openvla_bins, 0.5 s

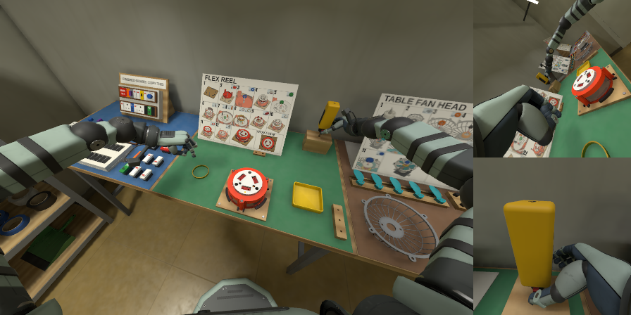R 390 -130 689, -56 17 81, 61 -57 54, 68, tips 12 -2 104, 18 79 105, 3 79 105, -10 79 102. L -146 -9 525, 41 56 72, -88 43 17, 0, tips 17 -37 67, 15 -40 104, 5 -37 62, -9 -34 55. Base. Camera 520, 0 -69 -72

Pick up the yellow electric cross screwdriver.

132 126 100 112 128 92 201 128 129 128 128 126 128 128 126 128 128 128 128 128 128 128 128 128 128 0 128 128 128 128 128 128 128 128 128 128 128 128 128 128 128
